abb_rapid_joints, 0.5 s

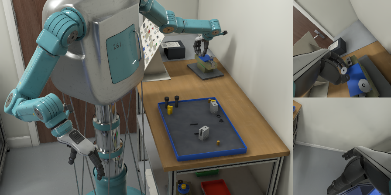R joints -22 29 46 124 53 -83 -15, 287 -482 1093, 0 0 -100, 100 0 0, 96, tips 15 -12 123, 21 106 124, 4 106 125. L joints 4 47 29 49 3 -93 109, 146 741 960, 0 0 -100, 90 -43 0, 25, tips 15 -27 124, 24 -67 125, 7 -67 126. Torso joints 514. Base. Camera 910 -1150 1888, -44 73 -52, 86 51 -1
T_ROB_R: MoveAbsJ [-22.3,28.9,45.9,123.6,52.8,-82.9,-15.0], vmax, fine, tool0;
T_ROB_R: g_MoveTo 96.0;
T_ROB_R: Set_thumb [15.0,-12.0,123.1];
T_ROB_R: Set_index [21.2,105.6,124.3];
T_ROB_R: Set_middle [4.0,106.3,125.3];
T_ROB_L: MoveAbsJ [3.9,46.8,28.6,48.9,3.4,-92.9,108.8], vmax, fine, tool0;
T_ROB_L: g_MoveTo 25.5;
T_ROB_L: Set_thumb [15.1,-26.5,124.2];
T_ROB_L: Set_index [23.8,-67.0,125.4];
T_ROB_L: Set_middle [6.5,-67.0,125.6];
Set_torso [514.1];
Set_base [0.0,0.0,0.0];

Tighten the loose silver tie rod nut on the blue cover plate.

T_ROB_R: MoveAbsJ [-22.3,28.8,45.9,123.6,52.8,-82.9,-15.0], vmax, fine, tool0;
T_ROB_L: MoveAbsJ [-11.4,44.6,31.9,65.6,7.3,-85.7,96.2], vmax, fine, tool0;
T_ROB_L: g_MoveTo 2.0;
T_ROB_L: Set_thumb [17.3,-51.2,116.3];
T_ROB_L: Set_index [22.1,-53.2,121.7];
T_ROB_L: Set_middle [5.5,-53.3,121.0];
